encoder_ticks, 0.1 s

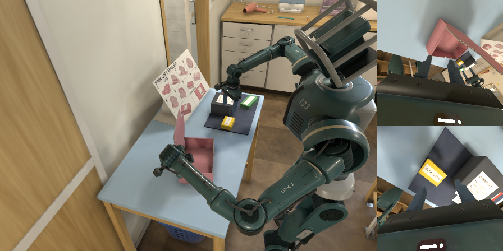R joints 72 78 -86 115 79 -74 -3, 392 -355 118, 8 3 -100, 66 -75 3, 70. L joints 68 43 -63 82 103 -85 58, 512 159 201, -10 -55 -83, 40 -78 47, 40. Torso joints 456. Base. Camera 317 850 1019, 19 -74 -65, -98 -20 -6
2864,2931,1069,3354,2949,1201,2009,70,2824,2533,1334,2985,3222,1083,2706,40,456,0,0,2048

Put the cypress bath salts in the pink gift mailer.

2845,3034,1072,3347,2988,1211,1789,70,2813,2523,1370,2908,3312,1075,2809,40,456,0,0,2048
